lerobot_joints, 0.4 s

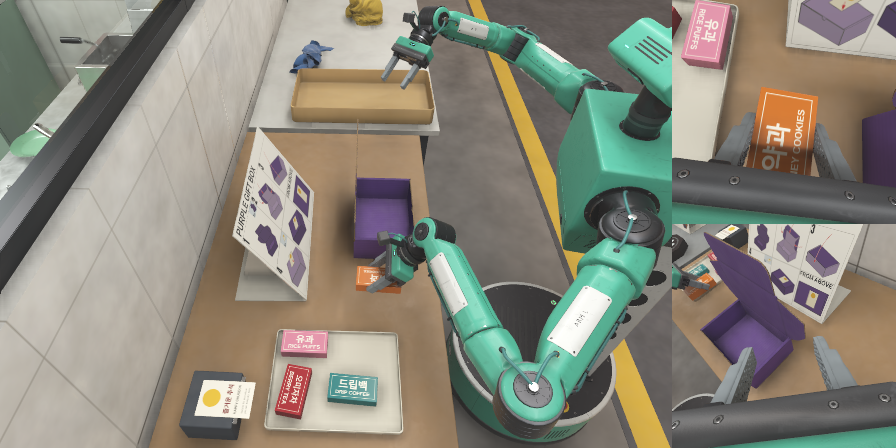R joints 84 62 -62 103 -68 62 -22, 627 -237 1126, 38 72 -58, 88 -47 -1, 60. L joints 73 64 -79 128 -134 80 75, 570 301 897, 59 9 -80, 16 -99 0, 57. Torso joints 554. Base. Camera 480 960 1801, 18 -66 -73, -97 -25 -1
{"right_j1.pos": 84.4, "right_j2.pos": 61.9, "right_j3.pos": -61.9, "right_j4.pos": 102.9, "right_j5.pos": -67.7, "right_j6.pos": 61.9, "right_j7.pos": -21.9, "right_grip.pos": 55, "left_j1.pos": 73.3, "left_j2.pos": 64.1, "left_j3.pos": -79.3, "left_j4.pos": 127.5, "left_j5.pos": -134.0, "left_j6.pos": 79.8, "left_j7.pos": 74.8, "left_grip.pos": 52, "t1.pos": 553.9, "forward.pos": 0.0, "left.pos": 0.0, "turn_left.pos": 0.0}

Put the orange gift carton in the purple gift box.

{"right_j1.pos": 84.2, "right_j2.pos": 62.0, "right_j3.pos": -62.0, "right_j4.pos": 103.0, "right_j5.pos": -67.7, "right_j6.pos": 61.7, "right_j7.pos": -22.0, "right_grip.pos": 55, "left_j1.pos": 75.1, "left_j2.pos": 47.9, "left_j3.pos": -80.4, "left_j4.pos": 126.1, "left_j5.pos": -136.0, "left_j6.pos": 91.9, "left_j7.pos": 84.9, "left_grip.pos": 43, "t1.pos": 555.1, "forward.pos": -0.1, "left.pos": 0.0, "turn_left.pos": 0.0}
